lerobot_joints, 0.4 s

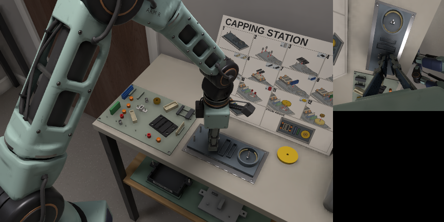R joints 44 38 -10 108 11 35 34, 325 -369 37, 0 0 -100, -100 9 0, 11. Torso joints 334. Base. Camera -205 -255 775, 67 1 -74, -5 -100 -6
{"j1.pos": 43.9, "j2.pos": 38.0, "j3.pos": -9.5, "j4.pos": 108.2, "j5.pos": 10.9, "j6.pos": 34.5, "j7.pos": 34.5, "grip.pos": 8, "t1.pos": 333.7, "forward.pos": 0.0, "left.pos": 0.0, "turn_left.pos": 0.0}

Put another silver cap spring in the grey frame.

{"j1.pos": 43.9, "j2.pos": 38.0, "j3.pos": -9.5, "j4.pos": 108.2, "j5.pos": 10.9, "j6.pos": 34.5, "j7.pos": 34.5, "grip.pos": 19, "t1.pos": 333.7, "forward.pos": 0.1, "left.pos": 0.0, "turn_left.pos": 0.0}
